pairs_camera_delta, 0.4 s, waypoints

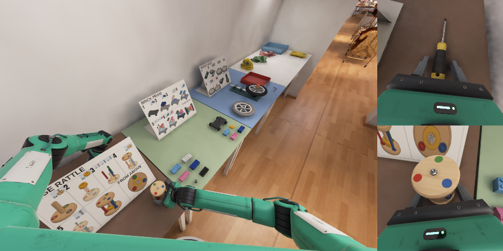R -151 360 748, -73 23 64, 36 -67 65, 75. L -595 253 849, -48 87 13, -74 -48 48, 58. Base. Camera 1602, 0 -70 -71

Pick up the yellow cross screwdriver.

R: position x=+0 y=+0 z=+0 rotation rx=+0.0 ry=+0.0 rz=+0.0 grip=-10 | L: position x=+0 y=+2 z=+1 rotation rx=+0.3 ry=+0.1 rz=+0.0 grip=-40 | base forward=+0 left=+0 turn_left=+0.0
